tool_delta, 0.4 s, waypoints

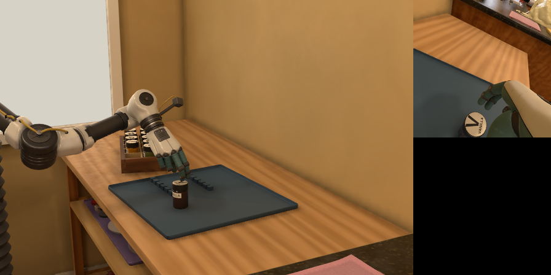R -85 529 1565, 23 97 12, 44 0 -90, 58, tips 15 10 124, 24 84 125, 6 83 125, -10 41 66, -21 39 60. Base. Camera 637, 0 26 96, 100 1 0

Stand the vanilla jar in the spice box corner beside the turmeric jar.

R498505503499501501501t500500500i500500500m500501500r500500499l500500500 B500500500
